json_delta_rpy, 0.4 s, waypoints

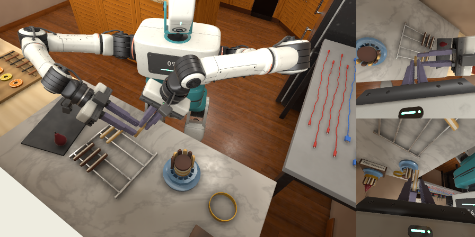R 419 -85 1055, 0 77 -64, -100 0 0, 27. L 421 -44 1086, 0 -47 -88, 0 -88 47, 9. Base. Camera 812 98 1618, -63 -6 -77, -15 99 5

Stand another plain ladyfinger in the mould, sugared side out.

{"right": {"position": {"x": 11.7, "y": -31.6, "z": 0.1}, "rotation": {"roll": -11.1, "pitch": -21.2, "yaw": 26.6}}, "left": {"position": {"x": 5.3, "y": 20.4, "z": 10.5}, "rotation": {"roll": 1.7, "pitch": 0.9, "yaw": 2.1}, "grip": 0.05}, "base": {"forward": -0.1, "left": 0.0, "turn_left": 0.0}}
